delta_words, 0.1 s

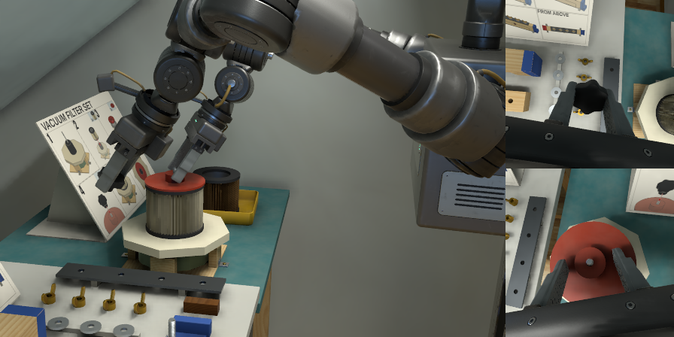R -140 375 1194, -54 83 -12, -22 0 98, 60. L -211 309 925, -53 84 11, 26 4 97, 35. Base. Camera 575, 1 29 96, 100 -4 0

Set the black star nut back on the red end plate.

R right 1 up 26 away 3 cw 1 L right 7 up 2 away 30 tipnear 1 tipright 3 close 10 B500500500
